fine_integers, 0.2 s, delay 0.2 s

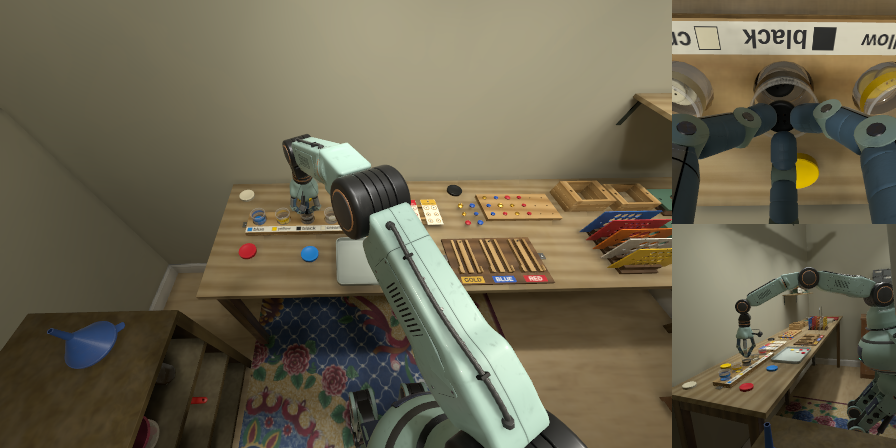R 638 236 77, 5 2 -100, 57 82 4, 11, tips 0 -14 145, 12 7 145, -11 6 145. Base. Camera 47 201 734, 61 -7 -79, -12 -99 0
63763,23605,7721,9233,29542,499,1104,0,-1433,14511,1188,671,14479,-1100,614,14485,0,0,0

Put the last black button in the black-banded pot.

63865,23597,7920,9229,29538,505,3385,0,-2544,14693,2188,1272,14675,-2227,1273,14697,1,1,0
